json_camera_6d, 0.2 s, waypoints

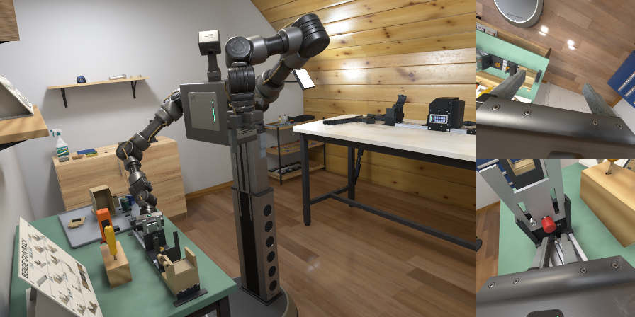R -336 327 1309, 32 69 -65, -94 17 -28, 22. L 28 -22 982, 9 96 27, 66 14 -74, 110. Base. Camera 1527, -9 -96 -27
{"right": {"position": [-0.336, 0.327, 1.309], "rotation": [0.085, -0.703, -0.706, -0.945, 0.167, -0.281], "gripper": 0.022}, "left": {"position": [0.028, -0.022, 0.982], "rotation": [0.743, -0.246, 0.622, 0.663, 0.142, -0.735], "gripper": 0.110}, "base": [0.000, 0.000, 0.000]}

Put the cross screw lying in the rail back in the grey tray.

{"right": {"position": [-0.335, 0.331, 1.307], "rotation": [0.085, -0.703, -0.706, -0.945, 0.166, -0.280], "gripper": 0.022}, "left": {"position": [0.028, -0.022, 0.983], "rotation": [0.743, -0.246, 0.622, 0.663, 0.142, -0.735], "gripper": 0.110}, "base": [0.000, 0.000, 0.000]}
